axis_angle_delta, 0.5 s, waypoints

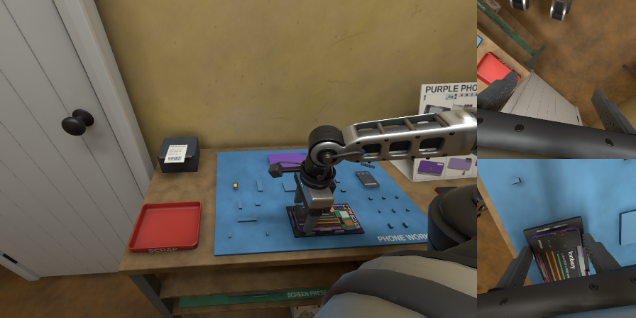R 269 -360 48, 1 -1 -100, 84 -54 1, 75. L 300 150 306, 0 0 -100, 0 100 0, 110. Base. Head -35 39. Camera 110 -49 478, 63 -44 -64, -57 -82 0

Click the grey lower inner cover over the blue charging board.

right position: 0.1 0.1 0.0; rotation: -0.34 0.59 -0.73 0.1; gripper: 3.8
left position: 0.0 0.0 0.0
head: 0.1 0.0
